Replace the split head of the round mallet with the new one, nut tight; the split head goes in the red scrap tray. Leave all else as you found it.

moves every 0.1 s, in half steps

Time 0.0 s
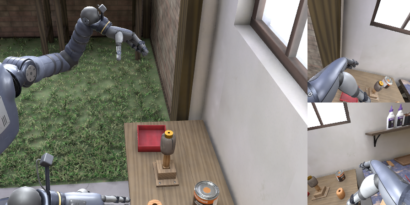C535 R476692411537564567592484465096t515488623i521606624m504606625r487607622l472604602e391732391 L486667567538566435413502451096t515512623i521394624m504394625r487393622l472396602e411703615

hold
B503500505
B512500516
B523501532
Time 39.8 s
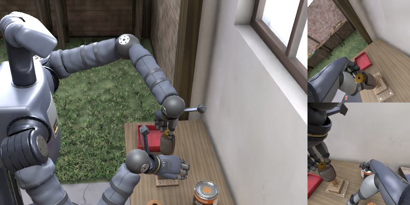C535 R522727478499579562600500502096t515488623i521606624m504606625r487607622l472604602e453749414 L524721517500600500511500401024t515474624i521435625m504435625r488440622l473438609e482652553

L500502500498504499500t500501500i500501500m500501500
L500502500500508500500t500502500i500499500m500498500r500498500l500498500
L500500500500514500500t500503500i500497500m500497500r500497500l500497500
L501500498500530500500t500503500i500496500m500496500r500495500l500495500
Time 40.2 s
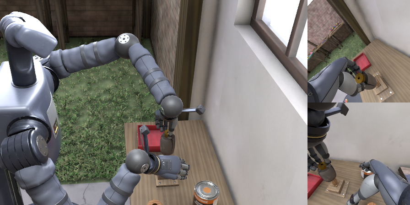C535 R522727478499579562600500502096t515488623i521606624m504606625r487607622l472604602e453749414 L524721517500600500502500400029t515477624i521433625m504432626r488438622l472435609e482652554

L501500498498548499500t500504500i500494500m500494500r500491500l500491500
L498500499498572499500t500502500i500494500r500489500l500490500e487474538
L497498501500592500500i500496500
L497498501500602500500i500499500
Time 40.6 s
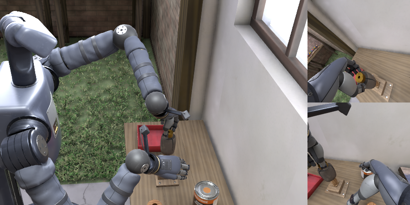C535 R522727478499579562600500502096t515488623i521606624m504606625r487607622l472604602e453748414 L524721516500600500446500416037t515479624i521426625m504427626r488427622l472425610e479647562

L498500499498604499500e472482578
L498500499498602499500
L497498501500602500500e465498586
L499498502498604499500
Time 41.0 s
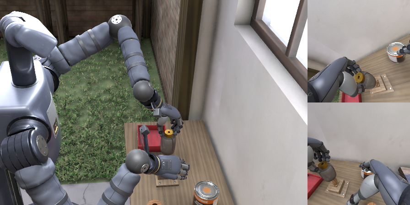C535 R522727478499579562600500502096t515488623i521606624m504606625r487607622l472604602e453748414 L523721516499600500402500478037t515479624i521427625m504427626r488426622l472425609e473645580

L499498502498602499500e461518586
L499500502498592499500
L502500501498584499500e472508546
L502500501498576499500
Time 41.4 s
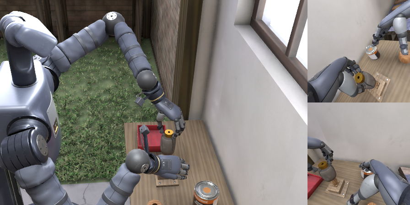C535 R522727478499579562600500502096t515488623i521606624m504606625r487607622l472604602e453748414 L523721516500600500411500545037t515479624i521427625m504427626r488426622l472425609e465648594

L501498503498570499500
L501500503500566500500
L502500501500566500500e505572525
L502500501500570500500e511604523
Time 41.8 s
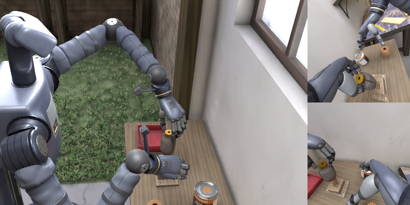C535 R522727478499579562600500502096t515488623i521606624m504606625r487607622l472604602e453748414 L523721516500600500444499583037t515479624i521427625m504427626r488426622l472425609e464657600

L500502504500576500500e517610506
L500502504500584500500e528600481
L499502502500596500500
L500500500498590499500
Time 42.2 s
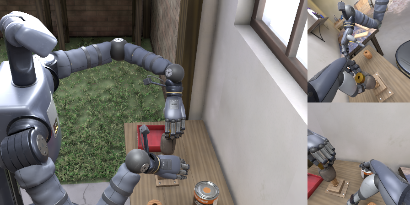C535 R522727478499579562600500502096t515488623i521606624m504606625r487607622l472604602e453748414 L523721517499600500506500600037t515479624i521427625m504427626r488426622l472425609e470678597

L501498498499572497500
L500500500499546497500
L500500500500520500500
hold
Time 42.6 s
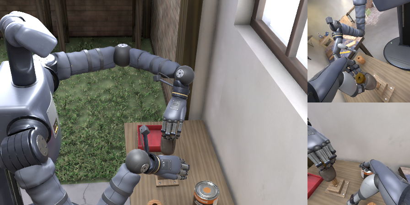C535 R522727478499579562600500502096t515488623i521606624m504606625r487607622l472604602e453748414 L523721517500600500534501594037t515479624i521427625m504427626r488426622l472425609e475680589

L500498500
hold
hold
Lt500496500i500503500m500505499r500505500l500503500
Lt500495500l500504500
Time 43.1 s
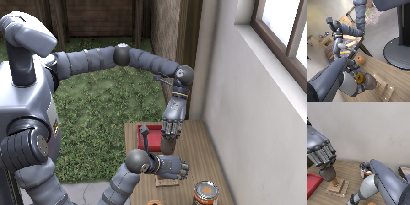C535 R522727478499579562600500502096t515488623i521606624m504606625r487607622l472604602e453748414 L523721517500600500533500594036t515479624i521428625m504427626r488427622l472425609e475680589

Li500503501m500505500r500506500l500504500
L500500500t500496500i500504500m500504500r500506500l500504500
Lt500499500i500504500m500504500r500506500l500505500
Lt500501500i500506500m500501500r500506500l500505500
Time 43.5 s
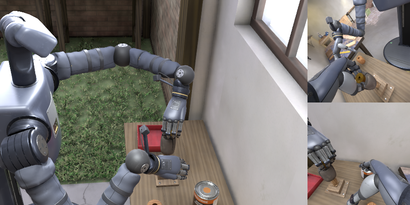C535 R522727478499579562600500502096t515488623i521606624m504606625r487607622l472604602e453748414 L523721517500600500533500594027t515475624i521432625m504433625r488435622l472431610e475680589

Lt501500500i499500500r500503500l500505500
Lt501494499i500501500m500501500
Lt501488498i500502499m500503499
Lt500492498m500502499
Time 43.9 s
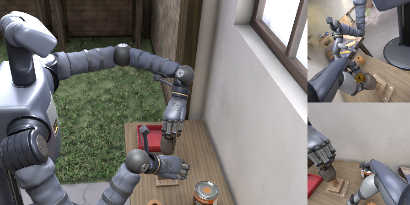C535 R522727478499579562600500502096t515488623i521606624m504606625r487607622l472604602e453748414 L523721517500600500533500594026t515474624i521432626m504433626r488438622l472436610e475680589

L500500500500496500500t500493499i500504499m500503499
L500500500500478500500
L498500499500456500500t500492499i499505499m500504499l500501500e476492537
L499500502502430501500t501491498i499506499r500501500
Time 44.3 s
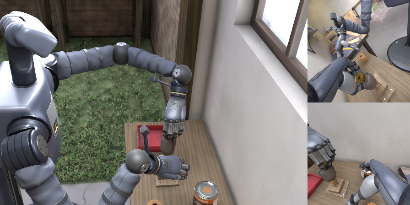C535 R522727478499579562600500502096t515488623i521606624m504606625r487607622l472604602e453748414 L523721517500600500517500599025t515473624i521433625m504433625r488438622l472436609e473679593

L500500500502410501500e458468557
L499500497500408500500t501490498m501504499e463454546
L499500497500416500500t501489497i500507498
L498500499500422500500t501488497i500508498m500505499e481448515
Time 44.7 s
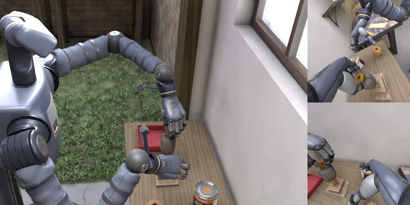C535 R522727478499579562600500502096t515488623i521606624m504606625r487607622l472604602e453748414 L523721517500600501454499589025t515473624i521433626m504433625r488439622l472437609e466671602

L499500497500424500500
L501500498500424500500t502488497e502454487
L501500498500420500500
L501500498499414502500
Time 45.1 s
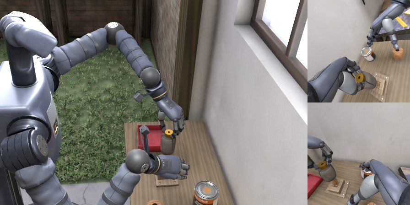C535 R522727478499579562600500502096t515488623i521606624m504606625r487607622l472604602e453748414 L523721516500600501413500549024t514473624i521433625m503434626r488439622l472437609e466661600

L501500498499406502500e532476451
L503502499502400501500
L503502499502396501500e545484420
L501500498502392501500
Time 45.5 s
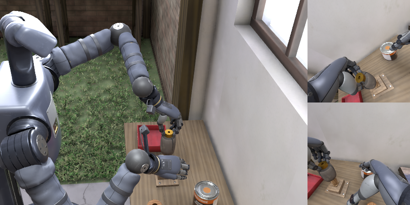C535 R521727478499579562600500502096t515488623i521606624m504606625r487607622l472604602e453748414 L524721516500600499402500478024t514473624i522433625m503434626r488439622l472437609e473657587

L500502500502392501500e541494406
L500502500501392503500
L500502500501394503500e530510414
L500502500501394503500e519484411
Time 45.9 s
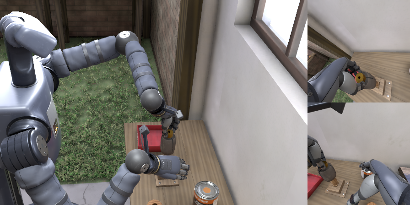C535 R522727478499579562600500502096t515488623i521606624m504606625r487607622l472604602e453748414 L524721516501600499448500415024t514473624i522433625m503434626r488439622l472437609e481657568

L498502499501398503500e509468412
L498500499501418503500e505482433
L500500500501442503500e501492458
L500502500500470500500
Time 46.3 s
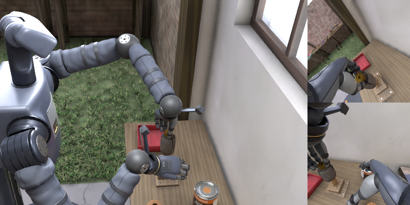C535 R522727478499579562600500502096t515488623i521606624m504606625r487607622l472604602e453748414 L524721517500600500507500400024t515473624i522433625m503434626r488439622l472437609e482653554

hold
hold
hold
Lt501492498i499506499m501503499
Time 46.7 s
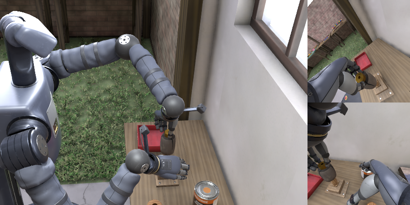C535 R522727478499579562600500502096t515488623i521606624m504606625r487607622l472604602e453748414 L524721517500600500511500401024t515473624i522433625m503434626r488439622l472437609e482653553

L500502500499502502500t500498500i500502500m500501500
L500502500499508502500t500501500i500499500m500499500r500499500l500499500
L500502500500516500500t500502500i500498500m500498500r500497500l500497500
L500500500500530500500t500503500i500497500m500496500r500496500l500496500
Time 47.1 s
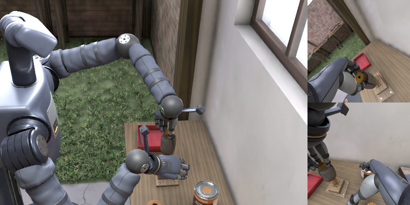C535 R522727478499579562600500502096t515488623i521606624m504606625r487607622l472604602e453748414 L524721517500600500502500400028t515475624i522431626m503433626r488437622l472435610e482652554

L500498500498548499500t500504500i500496500m500494500r500494500l500494500e491478522
L500498500498572499500t500505500i500495500r500489500l500490500
L498498499500592500500i500497500r500491500
L498498499498602499500t500502500i499500500e476474569
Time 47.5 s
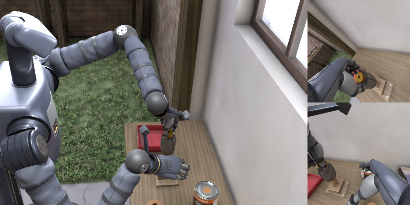C535 R522727478499579562600500502096t515488623i521606624m504606625r487607622l472604602e453748414 L524721516499600500446500416037t515479624i522426626m503427626r488427622l472425610e479648562

L498500499498604499500
L497500501499602497500e468490585
L497500501498602499500
L499498502500604500500e461510590
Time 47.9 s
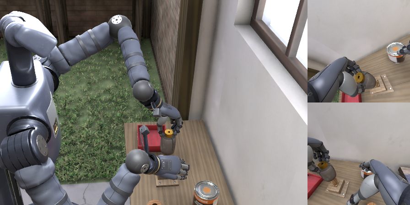C535 R522727478499579562600500502096t515488623i521606624m504606625r487607622l472604602e453748414 L523721516499600500402499478037t515480624i521427626m503427626r488426622l472424610e473645580

L499498502498602499500
L499498502498592499500e465518570
L501500503498584499500e470506545
L502500501498578499500
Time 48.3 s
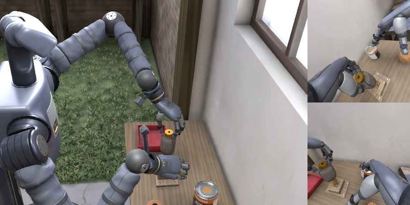C535 R522727478499579562600500502096t515488623i521606624m504606625r487607622l472604602e453748414 L523721516500600501411500546037t515480624i521427626m503427626r488426622l472424610e465648594

L502498501498570499500
L501500503498566499500
L502500501500568500500e508578524
L502500501500574500500e515606519
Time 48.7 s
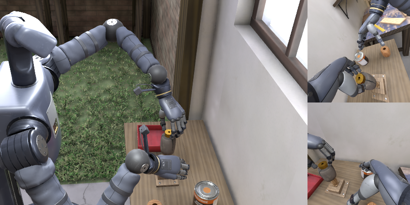C535 R521727478499579562600500502096t515488623i521606624m504606625r487607622l472604602e453748414 L523721516500600500445500584037t515480624i521427626m503427626r488426622l472424610e464658600

L500502504500576500500e518612505
L500502504500584500500e530598477
L501500503500596500500
L500498500498590499500
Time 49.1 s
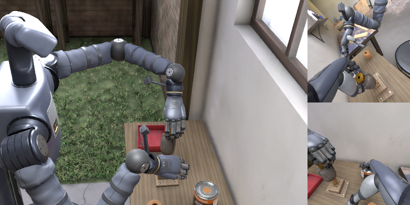C535 R522727478499579562600500502096t515488623i521606624m504606625r487607622l472604602e453748414 L523721517499600500507500600037t515480624i521427626m503427626r488426622l472424610e470678596

L501500498499570497500
L500500500501544498500
hold
hold
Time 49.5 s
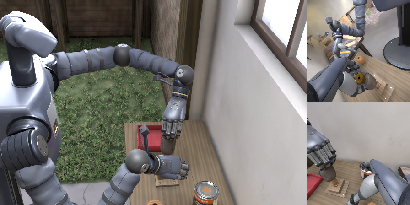C535 R522727478499579562600500502096t515488623i521606624m504606625r487607622l472604602e453748414 L523721517500600500533500594037t515480624i521427626m503427626r488426622l472424610e475680589

L500500500500500500500t500498500i500503499m501502499r500501500
Lt500494500i500507499m501506499r500506500l500504500
Li500506500
Lt500495500m500505500r500506500l500504500
Lt500499500m500504500r500506500l501505500
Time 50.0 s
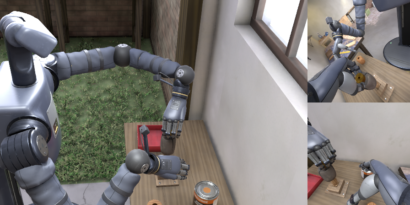C535 R522727478499579562600500502096t515488623i521606624m504606625r487607622l472604602e453748414 L523721517500600500534500594027t515475624i521433626m504433625r488432622l472428610e475680589

Lt500501500i500499500m500504500r500506500l501505500
Lt501496499i500503499m500500499r500505500l500507500
Lt501490498i500506499m500500499
L500500500t501489498i500506499
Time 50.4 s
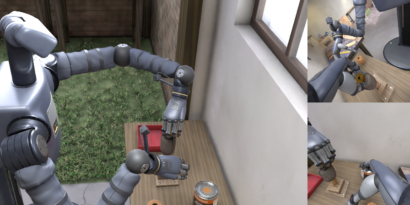C535 R522727478499579562600500502096t515488623i521606624m504606625r487607622l472604602e453748414 L523721517500600500534500594026t515474624i521434625m504433625r488438622l472435610e475680589

L500500500500486500500t500493499i500505499
L500500500500464500500t500492498m500502499e483492529
L500500500500438500500
L500500500502416501500t501492498i500506498m500504499r500501500l500502500
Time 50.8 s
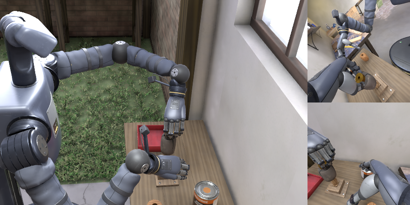C535 R522727478499579562600500502096t515488623i521606624m504606625r487607622l472604602e453748414 L523721517500600500508500600025t514473624i521434626m504433625r488438622l472436610e472679594

L498498499500408500500m500504500e460458552
L499498497500414500500
L499500497500420500500t502489497i499507498e479446519
L499500497500422500500t502487497m500504499
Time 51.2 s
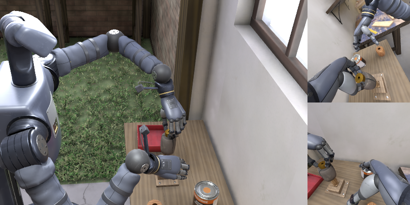C535 R522727478499579562600500502096t515488623i521606624m504606625r487607622l472604602e453748414 L523721516500600501446500584024t515473624i521435625m504433625r488439622l472438610e465669602

L500498500500422500500e496450494
L501500498499422502500
L501500498499416502500t501488497
L501500498500410500500e528472454
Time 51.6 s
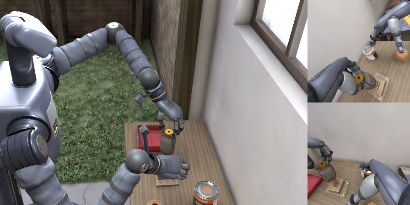C535 R522727478499579562600500502096t515488623i521606624m504606625r487607622l472604602e453748414 L523721516500600500408500540024t515473624i521434625m504433625r488439622l472438610e466661599

L503500499502404501500
L503500499502398501500
L503500499500394500500e546488414
L501500498500392500500
